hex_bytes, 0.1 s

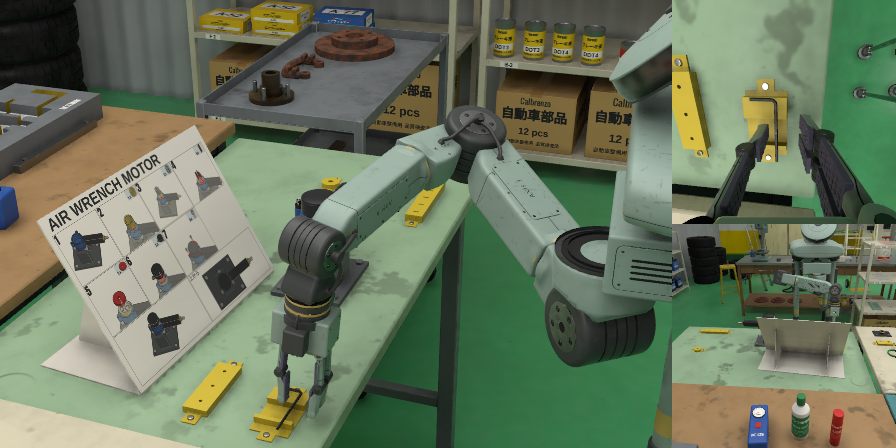R -64 864 1182, -10 99 3, 93 10 -35, 38. Base. Camera 905, -1 45 89, 100 1 0

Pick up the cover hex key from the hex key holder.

8077F882C800800800AE7800800800
